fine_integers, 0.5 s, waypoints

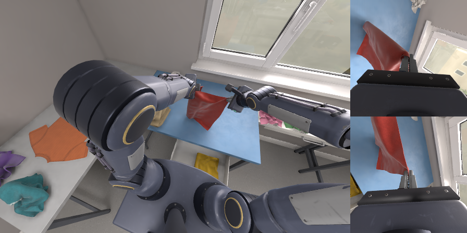R 526 -119 1092, 62 23 -75, 79 -21 58, 2. L 537 80 1118, 77 -8 -63, 64 14 76, 2. Base. Camera 40 22 1555, 53 18 -83, 32 -95 0
52649,-11885,109237,20537,17929,9553,194,53696,7998,111764,15688,17391,6551,194,0,0,0

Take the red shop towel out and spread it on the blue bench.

53920,-12743,110812,17844,17147,8556,9,53812,8222,110687,14704,17158,6562,0,-7,-7,0
